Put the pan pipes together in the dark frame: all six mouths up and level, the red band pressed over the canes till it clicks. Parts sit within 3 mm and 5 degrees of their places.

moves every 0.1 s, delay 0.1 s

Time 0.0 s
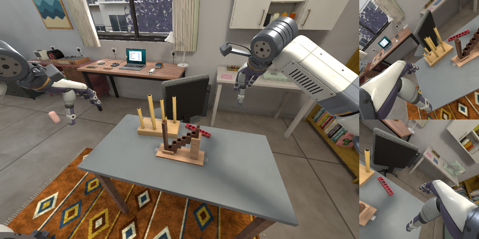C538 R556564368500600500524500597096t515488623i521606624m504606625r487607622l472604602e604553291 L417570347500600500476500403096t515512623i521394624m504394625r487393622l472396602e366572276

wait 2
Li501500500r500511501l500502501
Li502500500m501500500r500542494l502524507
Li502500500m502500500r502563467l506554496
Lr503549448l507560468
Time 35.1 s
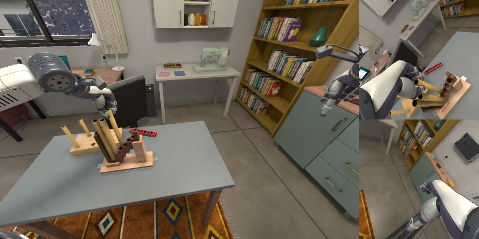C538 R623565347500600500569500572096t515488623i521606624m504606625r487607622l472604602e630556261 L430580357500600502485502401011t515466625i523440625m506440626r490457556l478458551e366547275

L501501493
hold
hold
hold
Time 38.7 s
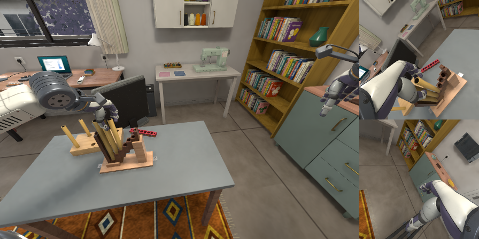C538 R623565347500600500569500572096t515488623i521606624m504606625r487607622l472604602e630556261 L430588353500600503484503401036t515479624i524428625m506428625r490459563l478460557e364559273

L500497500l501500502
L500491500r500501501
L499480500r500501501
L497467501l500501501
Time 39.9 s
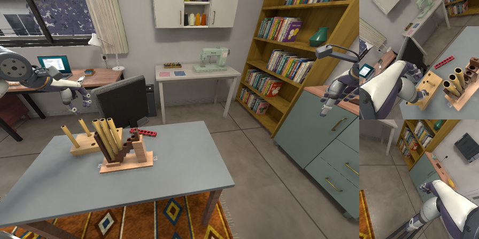C538 R623565347500600500569500572096t515488623i521606624m504606625r487607622l472604602e631556260 L400576361501600502485502401036t515479625i524428625m506428625r490460566l478461560e364567272

L450528513
L451529513
L451529513
L451530513499500501500
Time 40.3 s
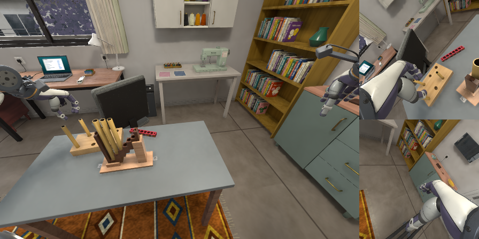C538 R623564347500600500569500572096t515488623i521606624m504606625r487607622l472604602e631556260 L380587366500600501485501401036t515479625i524428625m506428625r490460566l478461560e365576270

L455530512
L460529510
L469526508
L480520505
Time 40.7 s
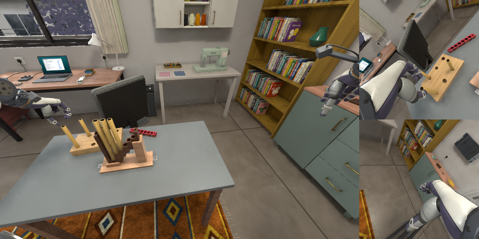C538 R623564347500600500569500572096t515488623i521606624m504606625r487607622l472604602e631556260 L362600370500600500485500401036t515479625i524428625m506428625r490460566l478461560e365578270

L491511503
L497504501
Le499497499
hold
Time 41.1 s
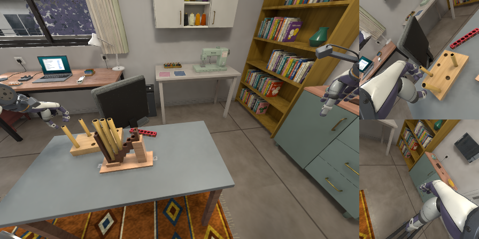C538 R623564347500600500569500572096t515488623i521606624m504606625r487607622l472604602e630556261 L359603371500600500485500401036t515479625i524428625m506428625r490460566l478461560e365578270

hold
L501505500t500495500i500504500m500505500
L501510500
L501518499t500495500i500504500m500505500
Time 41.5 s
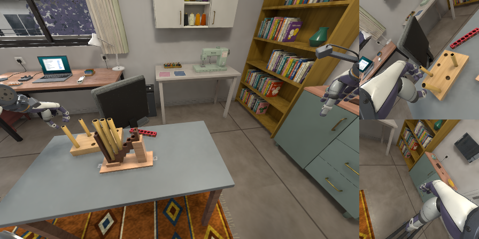C538 R623564347500600500569500572096t515488623i521606624m504606625r487607622l472604602e630556261 L359604371500600501485500401031t515476625i524430625m506430626r490460566l478461560e365577270

L500522499t500495500i500504500m500505500
L500520499t500496500i500504500m500505500
L500514500t500495500i500504500m500505500
L500507500t500496500i500504500m500505500
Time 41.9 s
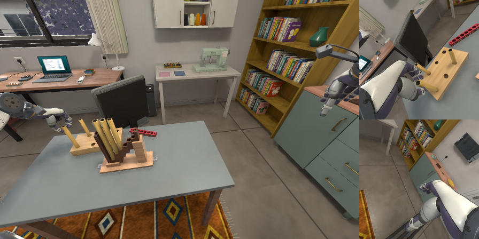C538 R623564347500600500569500572096t515488623i521606624m504606625r487607622l472604602e631556261 L360611371500600501485500401019t515470625i524435625m506437626r490460566l478461560e366582269

Lt499495500i500504500m500505500
Lt499495500i500504500m500506500
Lt500500499i500505500m500500499
Li500505500
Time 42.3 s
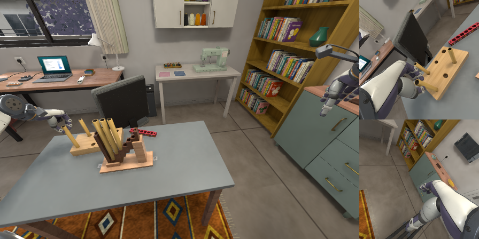C538 R623564347500600500569500572096t515488623i521606624m504606625r487607622l472604602e630556261 L359613371500600501485500401013t515468625i524440625m506440627r490460566l478461560e366583269

Lt500497499i500501500m500502499
Lt501489498i499501499m500506499l501500499
Lt501484496i499503498m500508498r500500497l501500497
Li499505498m500508497
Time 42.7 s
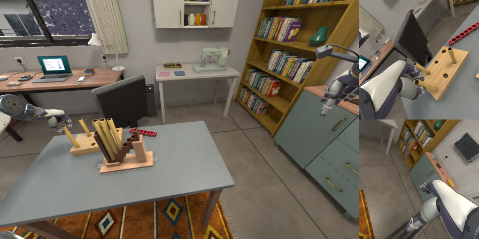C538 R623564347500600500569500572096t515488623i521606624m504606625r487607622l472604602e630556261 L359613371500600500485500401011t515467625i524441625m506440626r490460565l479461559e366583269

Li499506498m500509496r500500497l501500497
Lr500500497l501499497
L501497500t501486496i499506498m499509496
L501491500r500500497l500500498
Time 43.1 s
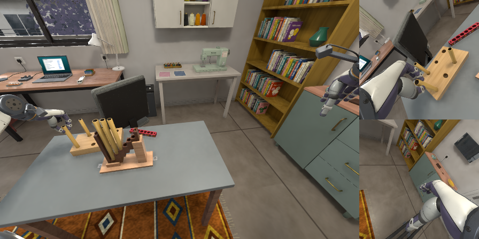C538 R623564347500600500569500572096t515488623i521606624m504606625r487607622l472604602e630556261 L359613371500600500485500401010t516466625i524441625m507441626r490460561l479461555e366583269

L500482501t501485495r500500497l500500498
L500474501m500510496l500500498
L504466497t501485495r500499498l500499498
L512460490i498507498
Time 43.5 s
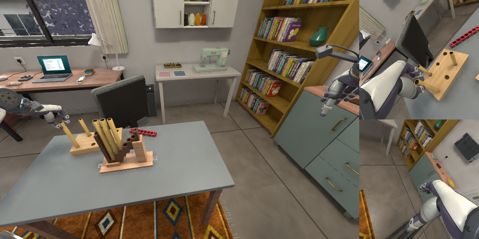C538 R623564347500600500569500572096t515488623i521606624m504606625r487607622l472604602e630556261 L360605371500600501485501401010t516466625i524441625m506440626r491460558l479460553e366580270

L522460482t501484495m499511495l500499499
L533464474r499499499l500499499
L540470468t501482494i499508497
L544475466r499499499l500499499
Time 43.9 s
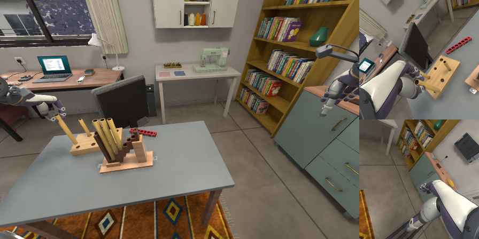C538 R623564347500600500569500572096t515488623i521606624m504606625r487607622l472604602e630556261 L369590363499600501485501401010t516466625i523441625m506441626r490459557l478459551e366581269

L546480466r500498499e502512494
L549484466e501508494
L551488469
L554490472499500499500
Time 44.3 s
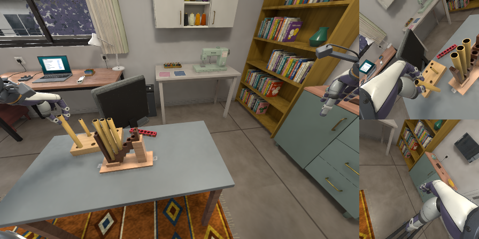C538 R623564347500600500569500572096t515488623i521606624m504606625r487607622l472604602e630556261 L390581348499600501485501401010t516466625i524442625m506441626r490457556l478458551e367587266

L556493477
L559495483
L561497491i498507498m499512494
L562498499
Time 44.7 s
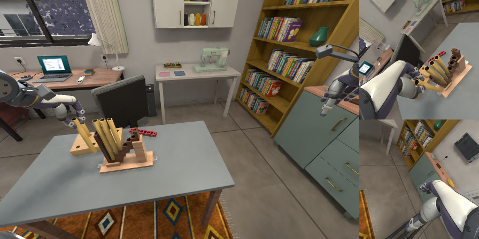C538 R623564347500600500569500572096t515488623i521606624m504606625r487607622l472604602e631556261 L410579342499600501486501401010t516466625i524442625m506441626r490457556l478458551e366584267

L558499506
L552500510
L541501511
L528502509
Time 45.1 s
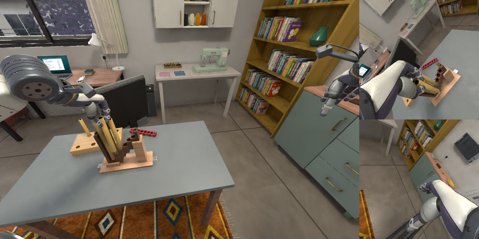C538 R623564347500600500569500572096t515488623i521606624m504606625r487607622l472604602e630556261 L432579344499600500486500401010t516466625i524442625m505441626r490457556l478458551e364560272

L515501506
L506501503t500483494i499507497
hold
hold
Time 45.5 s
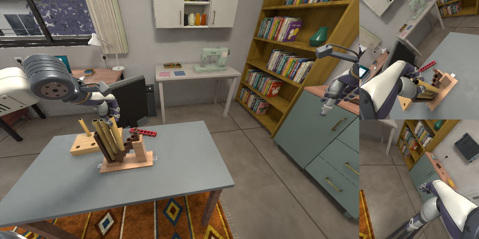C538 R623564347500600500569500572096t515488623i521606624m504606625r487607622l472604602e630556261 L438579346500600500486500401009t516466625i524442625m505441626r490457556l478458551e366546275

hold
L499500504
L498500509
L497501516500500499500e503495505
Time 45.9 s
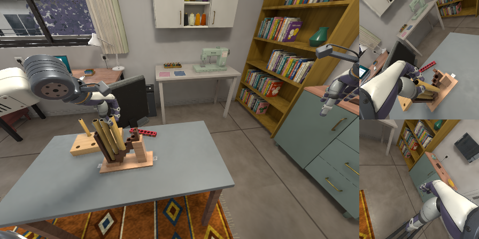C538 R623564347500600500569500572096t515488623i521606624m504606625r487607622l472604602e630556261 L437579347500600500485500401009t516466625i524442625m505441626r490457556l478458551e366546275

L497502519501500499500
L497503518
L498502513
L499501506
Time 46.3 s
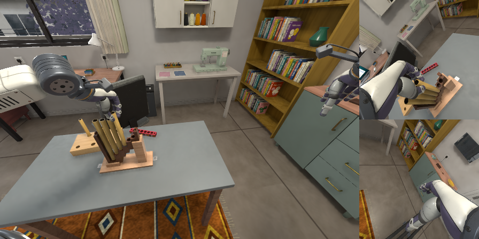C538 R623564347500600500569500572096t515488623i521606624m504606625r487607622l472604602e630556261 L436580354501600501485501401009t516466625i524442625m505441626r490457556l478458551e368543277

hold
hold
hold
L499501499
L498502499t499483494
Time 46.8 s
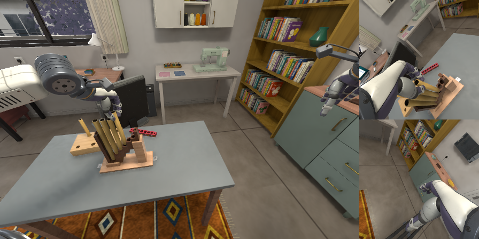C538 R623564347500600500569500572096t515488623i521606624m504606625r487607622l472604602e630556261 L436580354501600501485501401009t516466625i524442625m505441626r490457556l478458551e368543277

L499503499
L499505500
L500506500
L500507500
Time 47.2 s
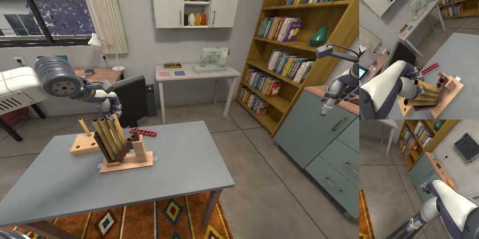C538 R623564347500600500569500572096t515488623i521606624m504606625r487607622l472604602e630556261 L436582354501600501485501401009t515466624i524442625m505441626r490457556l478458551e367544277

L500506500
L500506500
L500506500
L500506500
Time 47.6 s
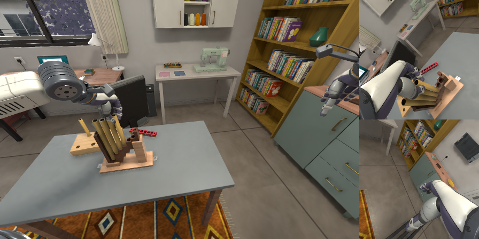C538 R623564347500600500569500572096t515488623i521606624m504606625r487607622l472604602e630556261 L436584354501600501485501401009t515466624i524442625m505441626r490457556l478458551e367545277

L500506500
L500506500m500513493
L500507500
L500506500
